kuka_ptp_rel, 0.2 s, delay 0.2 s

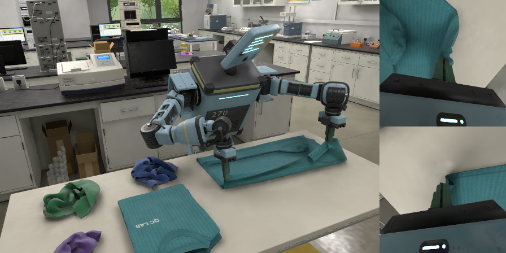R joints 98 46 -63 107 68 -97 -36, 543 -239 868, 20 1 -98, -98 0 -20, 2. L joints 115 45 -71 92 86 -105 -44, 557 276 939, 0 1 -100, 100 1 0, 3. Torso joints 356. Base. Camera 1482 -754 1516, -87 33 -37, 37 93 -3

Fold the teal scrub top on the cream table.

R: PTP_REL {A1 -1.65, A2 2.45, A3 -0.97, A4 4.89, A5 -1.82, A6 1.93, A7 2.76}
R: GRIP(2.5)
L: PTP_REL {A1 -2.33, A2 4.00, A3 0.98, A4 8.64, A5 0.89, A6 0.61, A7 4.59}
L: GRIP(2.0)
SET_torso({t1 6.3})
